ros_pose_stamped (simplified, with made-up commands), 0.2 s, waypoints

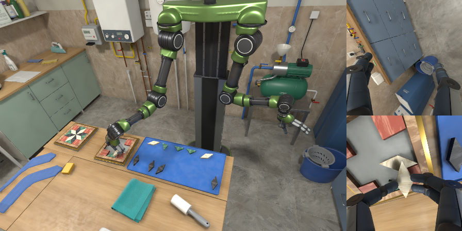R 559 -484 901, 1 1 -100, 27 96 1, 23, tips 0 -20 129, 12 20 131, -12 20 130. L 156 584 952, 17 68 -71, -48 -58 -66, 126, tips 0 75 145, 12 -74 147, -12 -74 147. Base. Camera 1182 211 1874, -70 -30 -65, -32 94 -9
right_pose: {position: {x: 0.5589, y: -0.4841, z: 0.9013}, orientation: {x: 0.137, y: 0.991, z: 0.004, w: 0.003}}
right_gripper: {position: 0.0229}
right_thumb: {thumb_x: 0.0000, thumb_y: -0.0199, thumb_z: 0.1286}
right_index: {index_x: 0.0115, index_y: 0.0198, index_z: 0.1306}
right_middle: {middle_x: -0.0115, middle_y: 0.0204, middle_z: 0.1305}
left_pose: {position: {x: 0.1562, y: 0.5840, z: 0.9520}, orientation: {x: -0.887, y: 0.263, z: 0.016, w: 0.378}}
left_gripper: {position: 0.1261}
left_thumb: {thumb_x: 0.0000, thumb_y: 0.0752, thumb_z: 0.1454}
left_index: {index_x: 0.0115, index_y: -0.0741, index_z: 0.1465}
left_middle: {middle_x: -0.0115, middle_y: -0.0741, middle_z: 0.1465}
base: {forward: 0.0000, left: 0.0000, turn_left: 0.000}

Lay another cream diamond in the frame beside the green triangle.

right_pose: {position: {x: 0.5527, y: -0.5374, z: 0.8973}, orientation: {x: 0.176, y: 0.984, z: 0.000, w: 0.004}}
right_gripper: {position: 0.0082}
right_thumb: {thumb_x: 0.0000, thumb_y: -0.0126, thumb_z: 0.1245}
right_index: {index_x: 0.0115, index_y: 0.0135, index_z: 0.1275}
right_middle: {middle_x: -0.0115, middle_y: 0.0142, middle_z: 0.1271}
left_pose: {position: {x: 0.1561, y: 0.5841, z: 0.9519}, orientation: {x: -0.887, y: 0.263, z: 0.016, w: 0.378}}
base: {forward: 0.0000, left: 0.0001, turn_left: 0.000}
